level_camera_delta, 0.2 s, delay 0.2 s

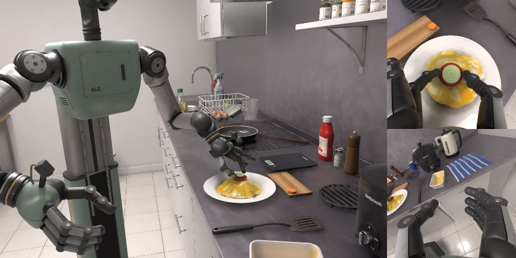R -189 305 514, 90 44 -1, -13 25 -96, 53, tips 0 -36 145, 23 34 147, 0 35 147, -23 35 146. L 145 459 1079, 54 75 -39, -62 3 -78, 42, tips 0 31 145, 23 -99 133, 0 -29 147, -23 -102 130. Base. Camera 531, -1 25 97, 100 5 0

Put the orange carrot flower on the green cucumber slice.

R500500500500500500501i500500500m500500500r500500500 L500486499500500500501t500501500i500496496m500500500r500499499 B500500500
